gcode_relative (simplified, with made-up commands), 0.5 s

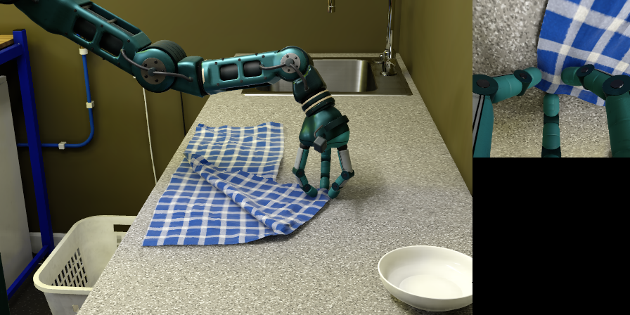R 440 -505 925, 0 0 -100, -18 98 0, 25, tips 0 -21 152, 18 11 152, -18 11 152. Camera -425 -1362 1432, 57 75 -34, 79 -62 -3

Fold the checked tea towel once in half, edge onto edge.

G91 G1 X0.0 Y0.0 Z0.0 A0.0 B0.0 C0.0 S10.9
M100 (thumb) 0.0 6.0 0.1
M100 (index) -4.8 -2.8 -0.8
M100 (middle) 5.0 -2.9 0.1
